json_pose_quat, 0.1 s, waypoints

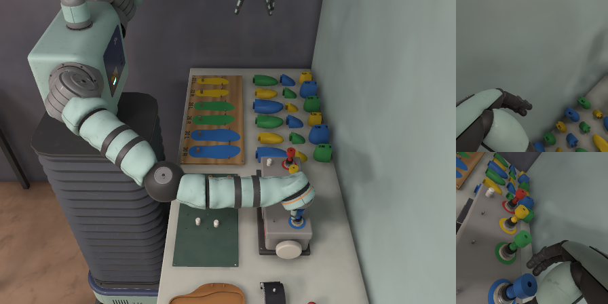R 596 -330 1015, 0 0 -100, 57 82 0, 52, tips 13 7 104, 20 72 106, 5 71 106. L 471 143 1347, 0 0 -100, -100 0 0, 81, tips 13 10 103, 18 -89 104, 3 -90 105. Base. Camera 411 -997 1873, -1 72 -70, 100 1 0
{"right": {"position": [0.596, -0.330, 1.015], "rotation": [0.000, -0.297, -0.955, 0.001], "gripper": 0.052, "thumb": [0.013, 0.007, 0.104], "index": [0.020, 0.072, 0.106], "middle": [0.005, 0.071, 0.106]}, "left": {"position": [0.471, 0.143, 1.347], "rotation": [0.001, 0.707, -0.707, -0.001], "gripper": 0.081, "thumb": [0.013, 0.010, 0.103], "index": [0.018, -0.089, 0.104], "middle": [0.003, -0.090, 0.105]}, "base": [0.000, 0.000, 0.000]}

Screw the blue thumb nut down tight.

{"right": {"position": [0.596, -0.330, 1.016], "gripper": 0.032, "thumb": [0.013, 0.018, 0.104], "index": [0.020, 0.061, 0.106], "middle": [0.005, 0.059, 0.106]}, "left": {"rotation": [0.001, 0.707, -0.707, 0.000]}}
